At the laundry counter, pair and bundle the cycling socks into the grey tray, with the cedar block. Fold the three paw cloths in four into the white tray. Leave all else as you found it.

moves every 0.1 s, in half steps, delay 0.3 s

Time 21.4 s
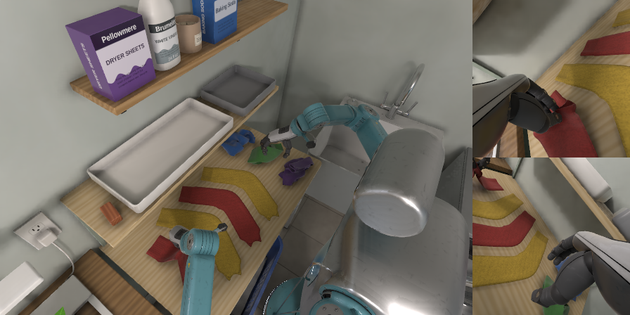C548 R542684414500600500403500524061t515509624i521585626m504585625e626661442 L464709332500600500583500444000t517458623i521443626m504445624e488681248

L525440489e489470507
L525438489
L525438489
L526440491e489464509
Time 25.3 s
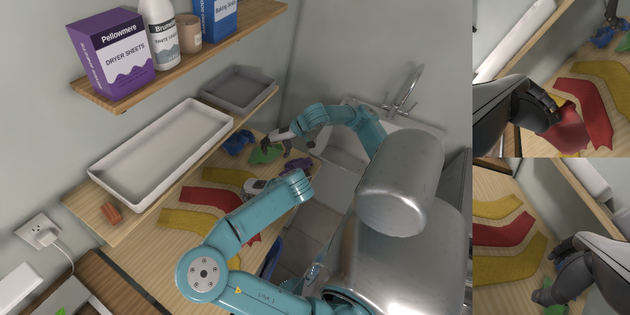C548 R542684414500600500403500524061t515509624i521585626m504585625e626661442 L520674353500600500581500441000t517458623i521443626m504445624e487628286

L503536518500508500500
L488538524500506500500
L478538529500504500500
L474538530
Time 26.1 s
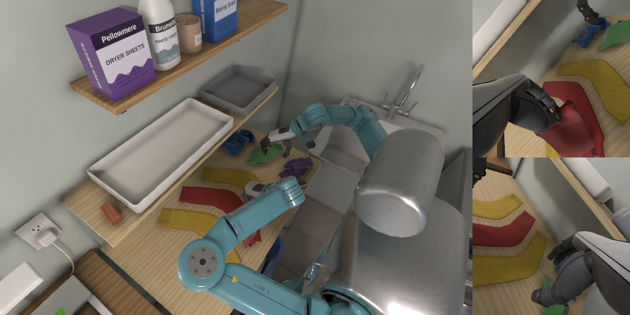C548 R542684414500600500403500524061t515509624i521585626m504585625e626661442 L520690361500600499573500432000t517458623i521443626m504445624e486638292

L476536532
L477538530
L475538529
L475538529
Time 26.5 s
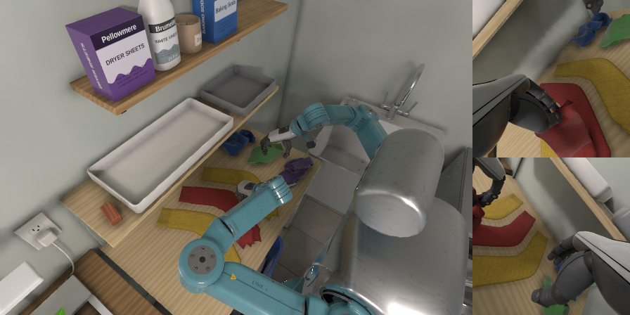C548 R542684414500600500403500524061t515509624i521585626m504585625e626661442 L515698368500600499572499431000t517458623i521443626m504445624e486643294

L477538530502498501500
L480538530
L480540530502498501500
L480540530501496498500e509520518
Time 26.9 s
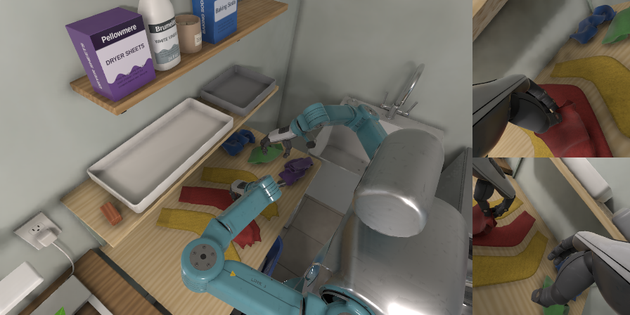C548 R542684414500600500403500524061t515509624i521585626m504585625e626661442 L510706374500600499572499431000t517458623i521443626m504445624e486648296

L478540529501494498500e510518519
L480540527
L481542528502496501500
L482536527
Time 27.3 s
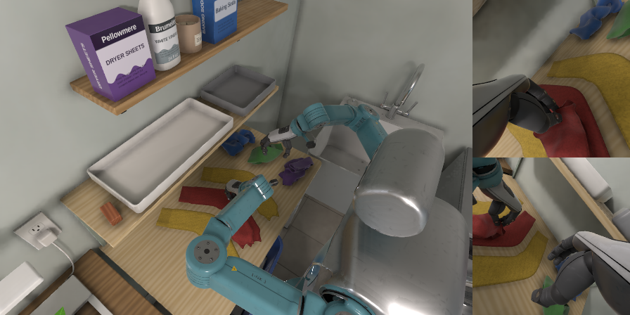C548 R542684414500600500403500524061t515509624i521585626m504585625e626661442 L505715381501600500574499433000t517458623i521443626m504445624e488653300

L486530522500496500500
L490522515
L494514510
L496506505
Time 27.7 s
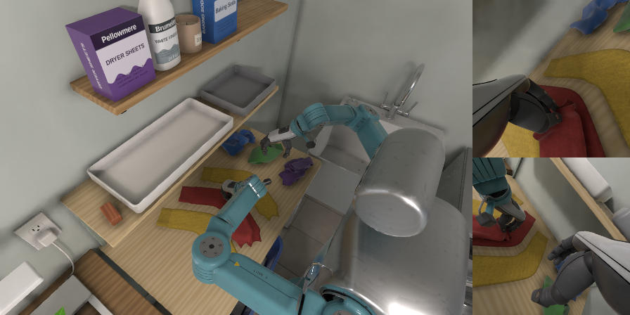C548 R542684414500600500403500524061t515509624i521585626m504585625e626661441 L501723387500600500576500435000t517458623i521443626m504445624e490659304

hold
hold
L499502502
L498504506
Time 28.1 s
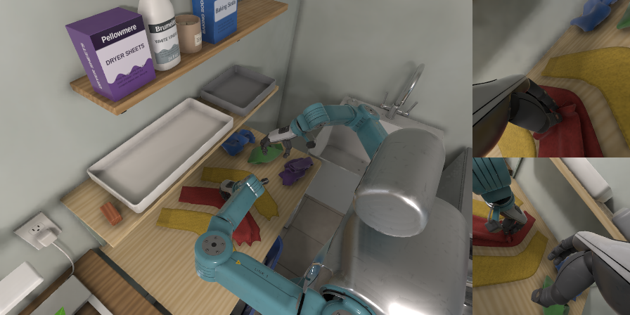C548 R542684414500600500403500524061t515509624i521585626m504585625e626661441 L500726389500600500577500436000t517458623i521443626m504445624e491661306

L499506510502500501500
L501506511
L499506510
L499504507
hold
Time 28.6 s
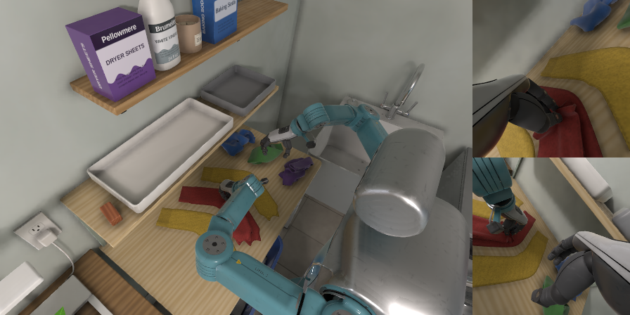C548 R542684414500600500403500524061t515509624i521585626m504585625e626661441 L500726390500600500577500436000t517458623i521443626m504445624e492662307

hold
hold
Lt502473486i499522490m501507496
Lt500491495i500508496m501497499
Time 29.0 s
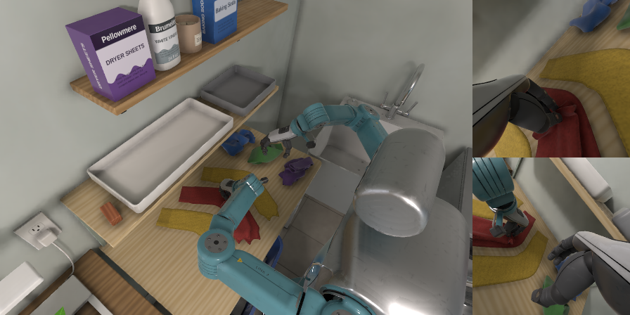C548 R542684414500600500403500524061t515509624i521585626m504585625e626661441 L500727391500600501577501436000t517458623i521443626m504445624e493662308

Lt498513501i501491499m500486501
Lt498521501i501485499m500484501
Lt498523502i500483500m500485501
Lt499513501i500491501m500493501
Lt500504500m500498500
Li500501500
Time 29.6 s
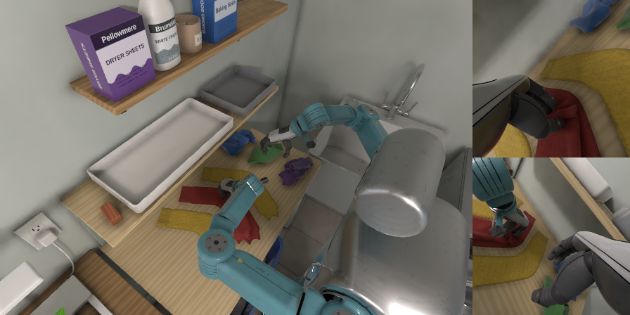C548 R542684414500600500403500524061t515509624i521585626m504585625e626661441 L500727391500600501577501436025t515472624i521432625m504431625e493662308

Lt500499500
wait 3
L499496502
L499492502502498501500
L497482500
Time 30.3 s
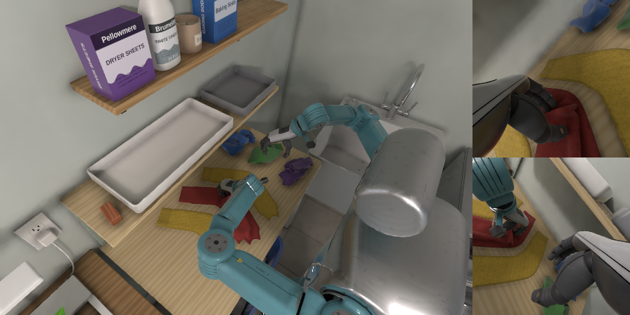C548 R542684414500600500403500524061t515509624i521585626m504585625e626661441 L500727391500600501577501436037t515479624i521427625m504427625e493662308

L497474500502496504500
L492470501503494505500e499478502
L486472501503494505500
L475478502503494505500
